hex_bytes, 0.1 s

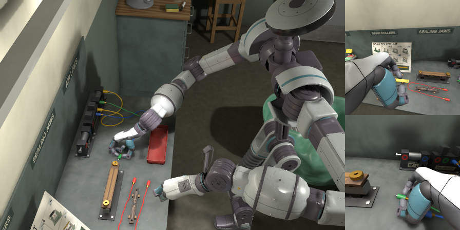R -179 1466 1247, -13 90 -42, -95 0 30, 3, tips 25 40 133, 27 73 135, 9 54 93. L 54 1128 808, -17 90 41, 93 1 36, 11, tips 24 -36 133, 26 -80 135, 9 -55 92. Base. Camera 1464, 4 68 73, 100 -5 0

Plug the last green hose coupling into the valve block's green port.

82D7FE7A57FA80080DFFF8068277E68037D37E1800800800800800800800800800E76800800800800800800800800800800800800
